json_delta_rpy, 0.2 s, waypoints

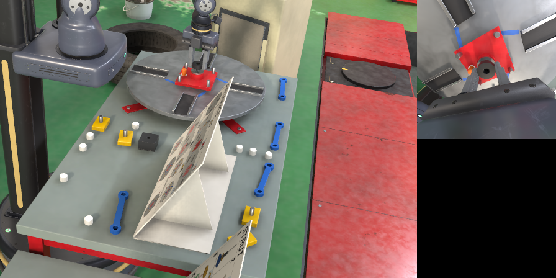R 419 137 116, 0 1 -100, 98 -18 0, 38. Base. Camera 710 -1620 1011, -11 82 -56, 98 19 9

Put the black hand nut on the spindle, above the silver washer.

{"arm": {"position": {"x": 0.0, "y": -0.6, "z": -1.3}, "rotation": {"roll": -0.1, "pitch": 0.1, "yaw": -43.2}, "grip": 0.00}, "base": {"forward": 0.2, "left": 0.6, "turn_left": 0.0}}
